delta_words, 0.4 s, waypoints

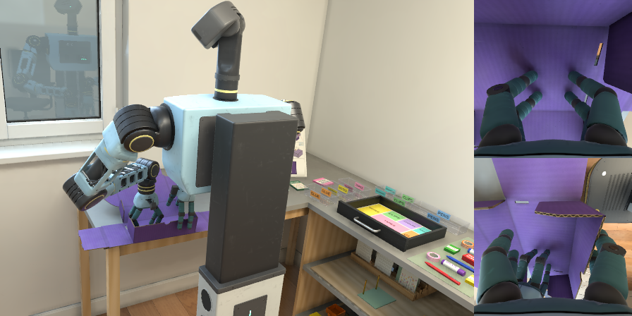R -151 693 1347, -21 97 14, 44 22 -87, 112, tips 19 -66 131, 19 68 131, -19 67 131, -19 -66 131. L -268 745 1340, 0 100 0, -88 0 -47, 44, tips 19 30 131, 19 -30 131, -19 -26 131, -19 27 131. Base. Camera 1542, 3 32 95, 100 -9 0

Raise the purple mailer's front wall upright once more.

R left 2 down 44 near 12 tipnear 11 ccw 1 tipright 5t500499500i500497501m500498501r500500500 L left 1 down 7 near 1 tipaway 0 close 20t500494500i500508500m500498501r500501500 B500500500
